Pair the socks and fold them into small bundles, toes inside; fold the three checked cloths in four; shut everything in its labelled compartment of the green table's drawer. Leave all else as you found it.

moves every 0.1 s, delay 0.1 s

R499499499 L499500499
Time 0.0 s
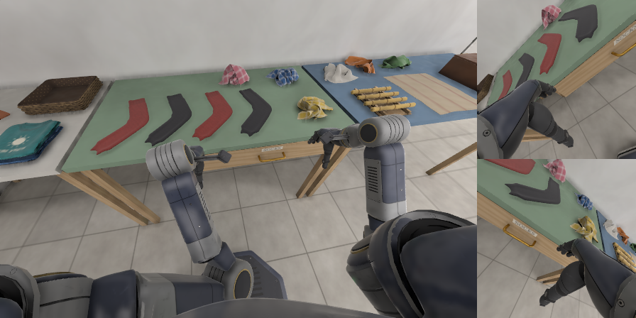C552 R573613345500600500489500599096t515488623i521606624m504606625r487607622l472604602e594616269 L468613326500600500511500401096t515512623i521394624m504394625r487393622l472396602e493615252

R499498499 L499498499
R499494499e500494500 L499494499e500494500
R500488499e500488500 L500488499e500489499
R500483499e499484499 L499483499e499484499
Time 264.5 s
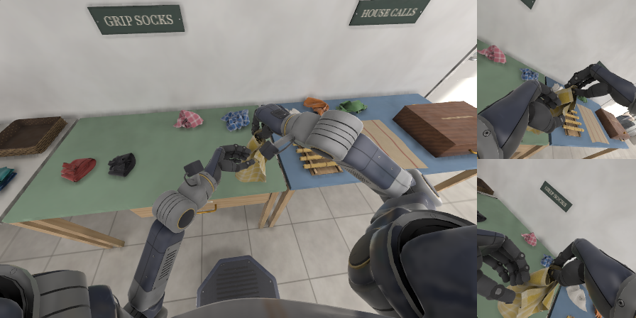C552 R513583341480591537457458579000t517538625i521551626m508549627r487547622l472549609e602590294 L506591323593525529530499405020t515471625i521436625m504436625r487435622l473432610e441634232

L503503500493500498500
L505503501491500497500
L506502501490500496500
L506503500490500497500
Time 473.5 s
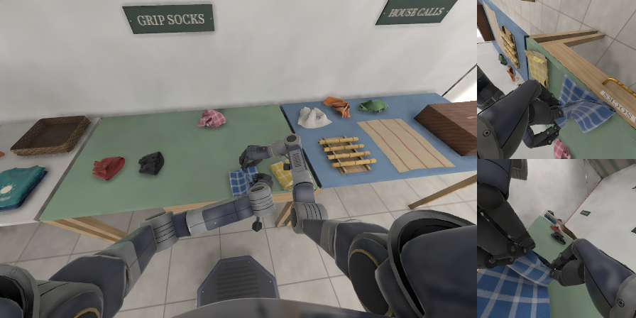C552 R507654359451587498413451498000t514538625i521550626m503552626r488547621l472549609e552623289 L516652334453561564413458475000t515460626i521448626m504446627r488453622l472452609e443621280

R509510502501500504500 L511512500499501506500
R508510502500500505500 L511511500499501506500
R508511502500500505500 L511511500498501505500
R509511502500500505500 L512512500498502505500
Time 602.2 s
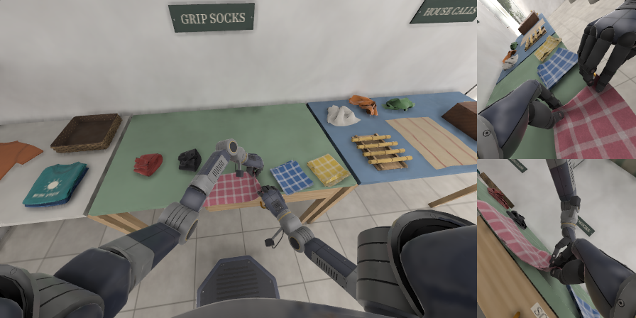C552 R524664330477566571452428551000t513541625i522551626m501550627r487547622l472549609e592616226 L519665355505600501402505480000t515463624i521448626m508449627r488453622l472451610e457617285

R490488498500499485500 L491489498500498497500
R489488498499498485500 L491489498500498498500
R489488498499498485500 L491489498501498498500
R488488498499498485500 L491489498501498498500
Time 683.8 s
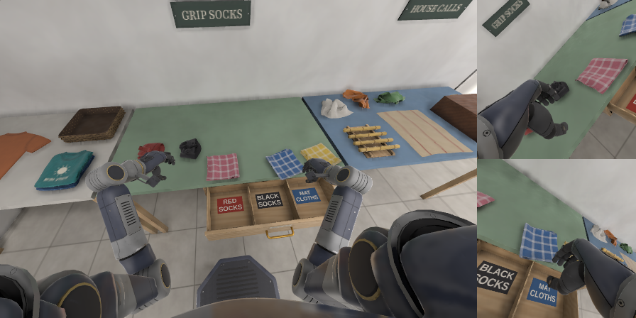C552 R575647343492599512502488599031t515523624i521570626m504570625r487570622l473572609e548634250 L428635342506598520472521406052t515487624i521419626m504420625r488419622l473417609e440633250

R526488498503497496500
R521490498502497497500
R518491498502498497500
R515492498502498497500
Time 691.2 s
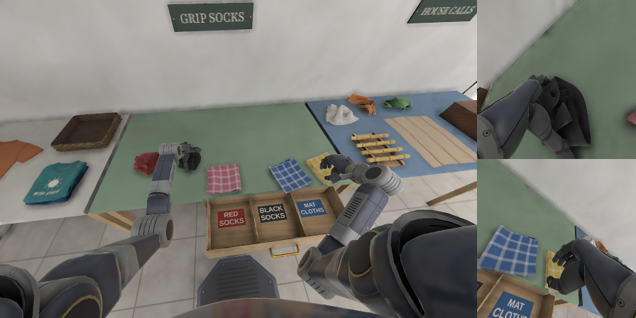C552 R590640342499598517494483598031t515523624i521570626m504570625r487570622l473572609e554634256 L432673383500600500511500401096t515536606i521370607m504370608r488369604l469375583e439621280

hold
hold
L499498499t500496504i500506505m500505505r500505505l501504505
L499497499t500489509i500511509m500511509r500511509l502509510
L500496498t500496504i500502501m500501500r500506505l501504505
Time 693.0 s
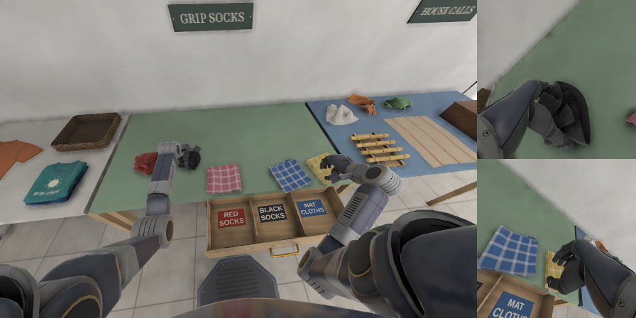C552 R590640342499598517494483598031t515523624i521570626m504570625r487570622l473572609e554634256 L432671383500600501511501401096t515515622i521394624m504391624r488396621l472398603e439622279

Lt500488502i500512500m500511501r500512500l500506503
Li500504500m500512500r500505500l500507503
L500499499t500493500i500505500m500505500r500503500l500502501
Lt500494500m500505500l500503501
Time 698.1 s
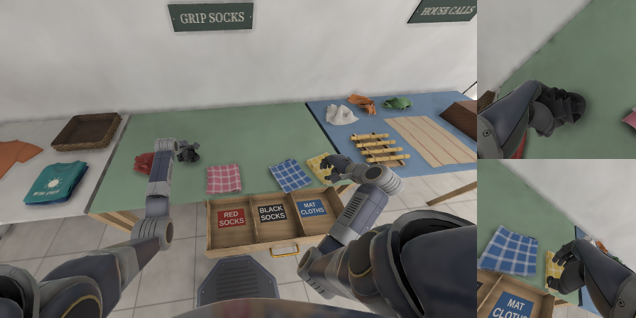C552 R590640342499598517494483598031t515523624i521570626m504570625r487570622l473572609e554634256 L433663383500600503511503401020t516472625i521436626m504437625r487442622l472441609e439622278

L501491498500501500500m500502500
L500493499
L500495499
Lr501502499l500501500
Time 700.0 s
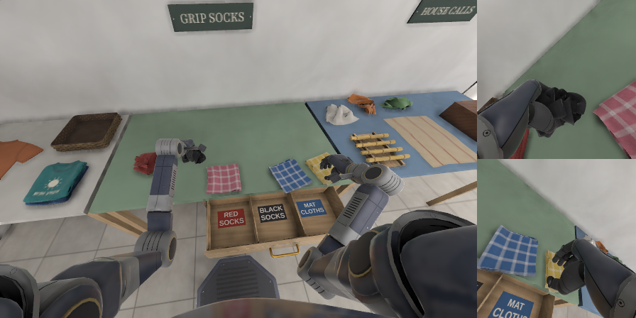C552 R590640342499598517494483598031t515523624i521570626m504570625r487570622l473572609e554634256 L445650371500600506504506400019t516472625i521437625m504439625r488444622l472442610e442627270

L522495483500503500500
L524497482500503500500
L525499481
L526500480500502500500
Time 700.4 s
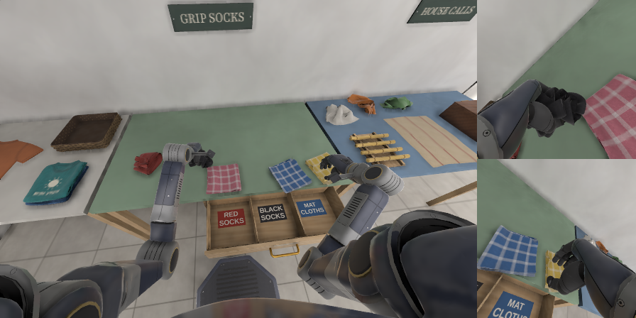C552 R590640342499598517494483598031t515523624i521570626m504570625r487570622l473572609e554634256 L455649364500600507500507400019t516472625i521437625m504439625r488444622l472442610e443629264

L529500480
L531500480500502500500
L532500479
L533500478500502500500
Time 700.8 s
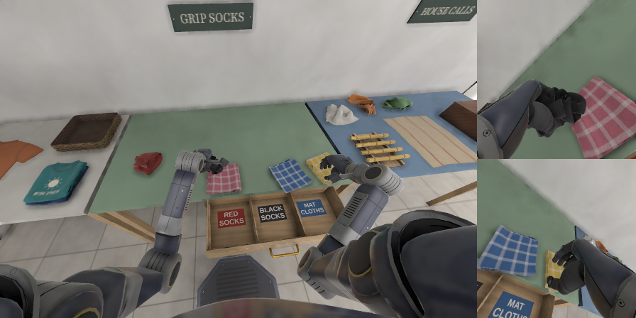C552 R590640342499598517494483598031t515523624i521570626m504570625r487570622l473572609e554634257 L468649355500600507498507400019t516472625i521437625m504439625r488444622l472442610e445631258

L534500478
L535501478500502500500
L536501478
L536501478500502499500
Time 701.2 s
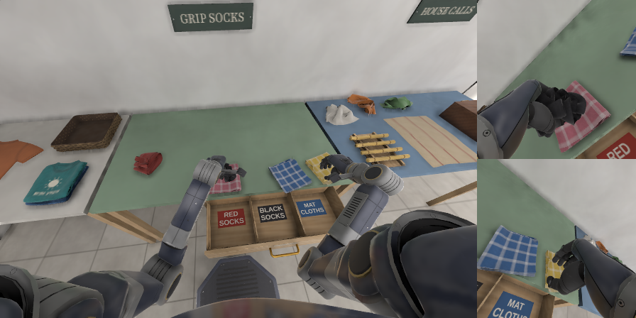C552 R590640342499598517494483598031t515523624i521570626m504570625r487570622l473572609e554634257 L483649346500600507495507400019t516472625i521437625m504439625r488444622l472442610e447632254

L535500479
L535501479499502500500
L535501480499502500500
L533501481500502500500
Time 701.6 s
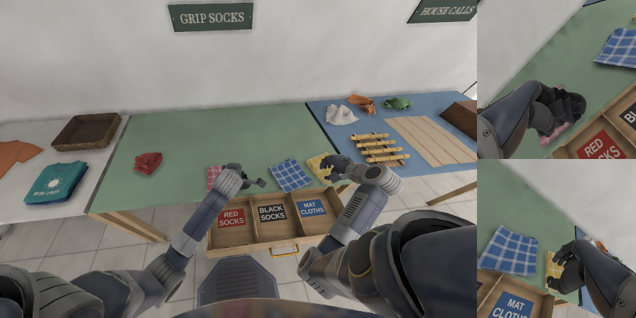C552 R590640342499598517494483598031t515523624i521570626m504570625r487570622l473572609e554634257 L499650336500600507492507401019t516472625i521437625m504439625r488444622l472442610e448632253

L532501481500502500500
L531501481
L529501483500502499500
L527502484
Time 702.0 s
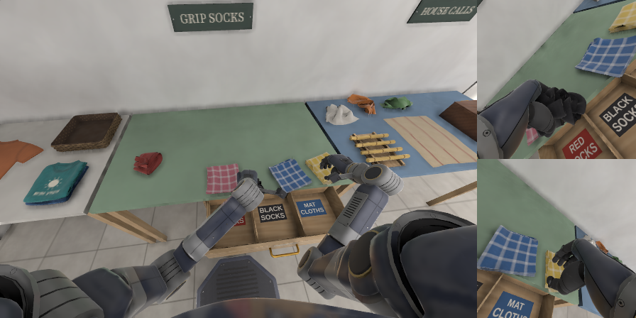C552 R590640342499598517494483598031t515523624i521570626m504570625r487570622l473572609e554634257 L513651329500600507490507401019t516472625i521437625m504439625r488444622l472442610e451632255

L525503485500501500500
L523505486
L523506486500499500500
L522509487
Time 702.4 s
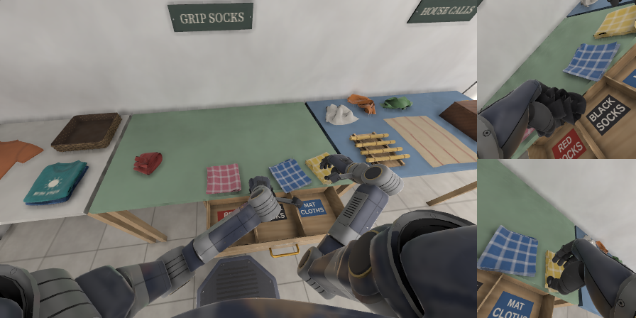C552 R590640342499598517494483598031t515523624i521570626m504570625r487570622l473572609e554634257 L525653322500600507489507401019t516472625i521437625m504439625r488444622l472442610e455631258

L521511488
L520513488499499499500
L519514489
L518515489
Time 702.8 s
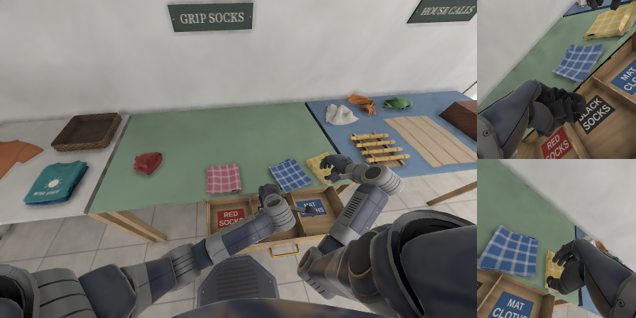C552 R590640342499598517494483598031t515523624i521570626m504570625r487570622l473572609e554634257 L534658317501600506491506401019t516472625i521437625m504439625r488444622l472442610e459629260

L517514490500499500500
L513511492
L509508494
L504504497
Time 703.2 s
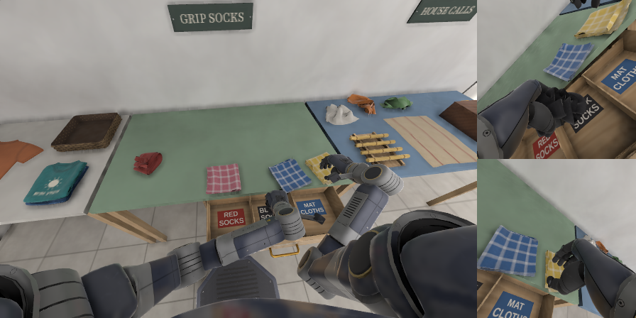C552 R590640342499598517494483598031t515523624i521570626m504570625r487570622l473572609e554634257 L541664314500600506492506400019t516472625i521437625m504439625r488444622l472442610e463628261

hold
hold
L499507499499500500500
L500516499
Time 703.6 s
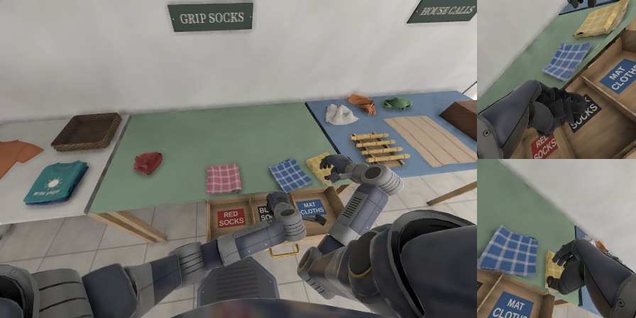C552 R590640342499598517494483598031t515523624i521570626m504570625r487570622l473572609e554634257 L542665313501600506492506400019t516472625i521437625m504439625r488444622l472442610e464628261

L501523500500499500500
L501528500
L500529500500499500500
L500529500
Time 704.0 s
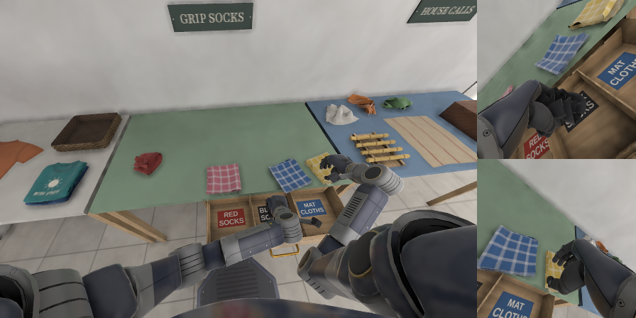C552 R590640342499598517494483598031t515523624i521570626m504570625r487570622l473572609e554634257 L542677314500600505493505400019t516472625i521437625m504439625r488444622l472442610e464628261

L500527501500499499500
L500526500500498499500
L500523499500498500500
L500521499
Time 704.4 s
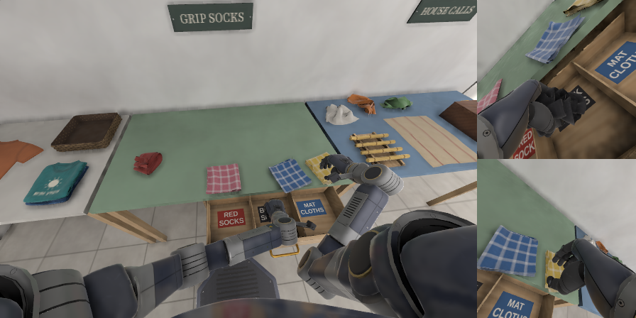C552 R590640342499598517494483598031t515523624i521570626m504570625r487570622l473572609e554634257 L542689314500600504496504400019t516472625i521437625m504439625r488444622l472442610e466627261

L500518500499499500500
L500516500
L499514499
L499513499
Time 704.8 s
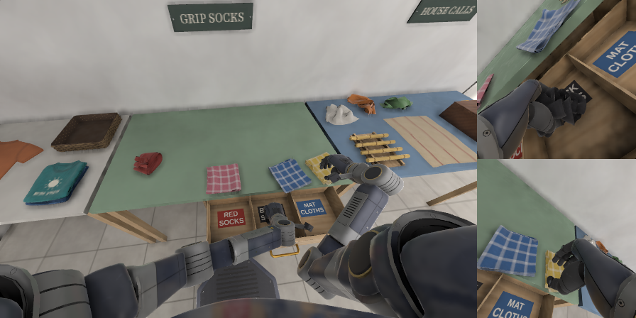C552 R590640342499598517494483598031t515523624i521570626m504570625r487570622l473572609e554634257 L542697314500600503497503400019t516472625i521437625m504439625r488444622l472442610e469626261

L499512499
L500511499
L500509499
L499507500
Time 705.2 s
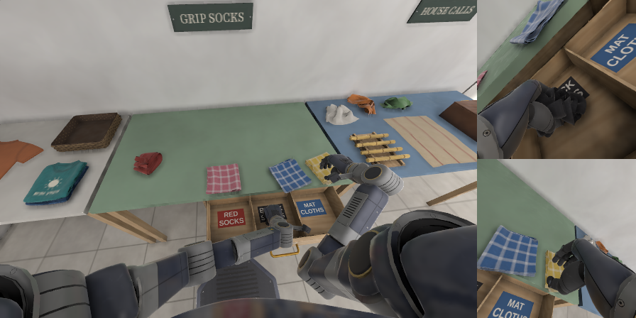C552 R590640342499598517494483598031t515523624i521570626m504570625r487570622l473572609e554634257 L543703314500600503497503400019t516472625i521437625m504439625r488444622l472442610e471625262

L499505500
L500503499
hold
hold
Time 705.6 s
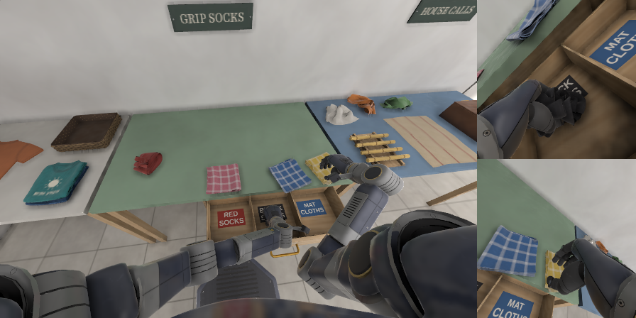C552 R590640342499598517494483598031t515523624i521570626m504570625r487570622l473572609e554634257 L543705314500600503497503400019t516472625i521437625m504439625r488444622l472442610e472625262

hold
Lt499500500i500499501m500498501r499497501l500497501
Lt499512501i500486502m500485502r499488502l498484502
Lt499525500i500474501m500475501r500467501l499468499
Lt500527499i500475499m500474499r501464499l499470497
Lt500520499i500480498l499479495
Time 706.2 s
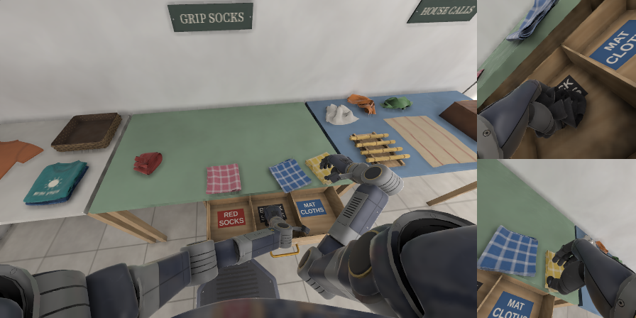C552 R590640342499598517494483598031t515523624i521570626m504570625r487570622l473572609e554634257 L543705314500600503497503400045t515484626i521424627m504425627r487429624l470425612e472625262

Lt500509499m500488499r500489498l502490496
Lm500494499l502495498
hold
hold
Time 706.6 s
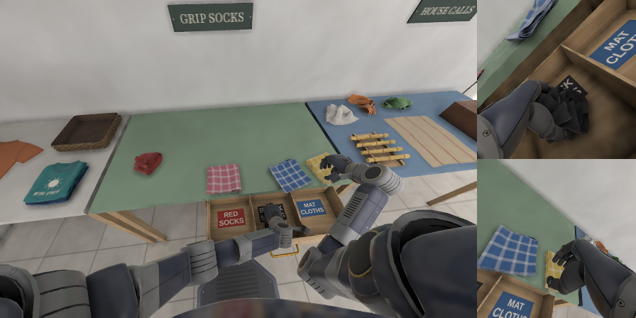C552 R590640342499598517494483598031t515523624i521570626m504570625r487570622l473572609e554634257 L543705314500600503497503400083t515502625i521404626m504405626r487403622l472403606e472625262

hold
hold
hold
L499499499
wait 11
Lt500508499i500493500m500491500r500493500l500493497
Lt500509498m500490500l500493496
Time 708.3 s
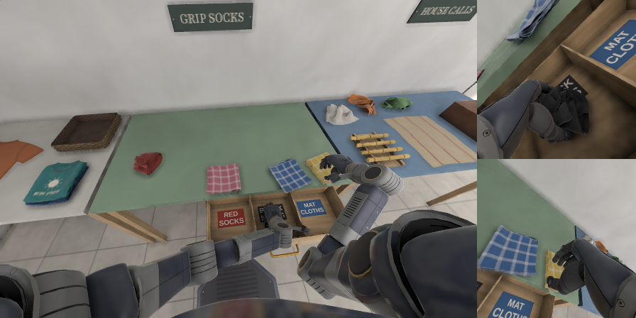C552 R590640342499598517494483598031t515523624i521570626m504570625r487570622l473572609e554634257 L542705314500600503497503400084t515503625i521403625m504404625r487403622l472403606e472625262

L499498499r500493500
Li500497499r500496500
hold
hold
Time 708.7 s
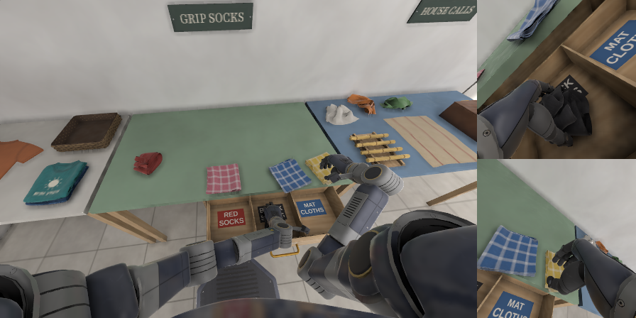C552 R590640342499598517494483598031t515523624i521570626m504570625r487570622l473572609e554634257 L542705314500600503497503400096t515511623i521396625m504394625r487394622l473399604e472625262

hold
hold
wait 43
L500498500
L500497500
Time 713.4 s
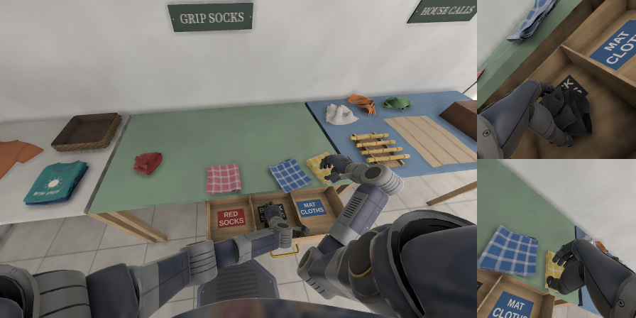C552 R590640342499598517494483598031t515523624i521570626m504570625r487570622l473572609e554634257 L542705314500600503497503400096t515512623i521395624m504394625r487394622l472397603e472625262

L499496499
L499495499
L499493499
L499490499
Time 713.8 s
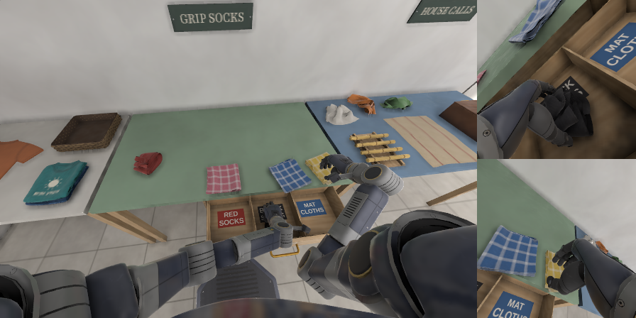C552 R590640342499598517494483598031t515523624i521570626m504570625r487570622l473572609e554634257 L543703314500600503497503400096t515512623i521395624m504394625r487394622l472397603e471625262

L499487499
L499483499
L499481499
L499479499
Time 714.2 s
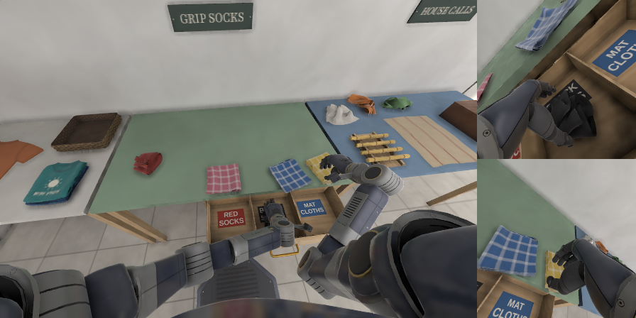C552 R590640342499598517494483598031t515523624i521570626m504570625r487570622l473572609e554634257 L542696314500600503497503400096t515512623i521395624m504394625r487394622l472397603e469626261

L499478500
L499476499500499500500
L499474498
L498471498
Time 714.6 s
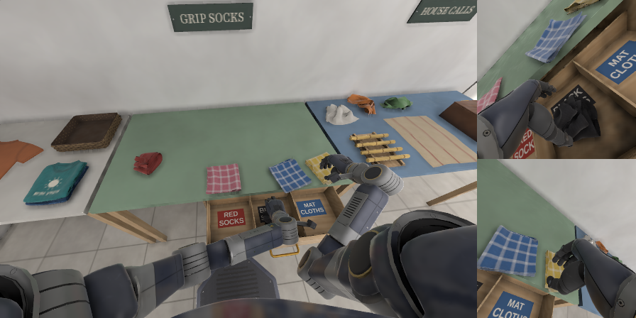C552 R590640342499598517494483598031t515523624i521570626m504570625r487570622l473572609e554634257 L542686314500600503498503400096t515512623i521395624m504394625r487394622l472397603e467627261

L497468499500499500500
L496465499
L496462498
L497470497
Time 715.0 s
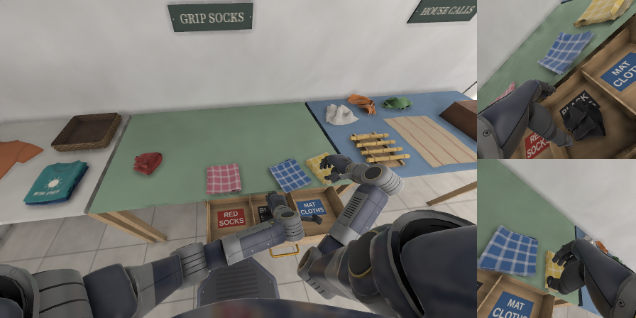C552 R590640342499598517494483598031t515523624i521570626m504570625r487570622l473572609e554634257 L541672314500600503499503400096t515512623i521395624m504394625r487394622l472397603e466628261

L498486498
hold
hold
hold
hold
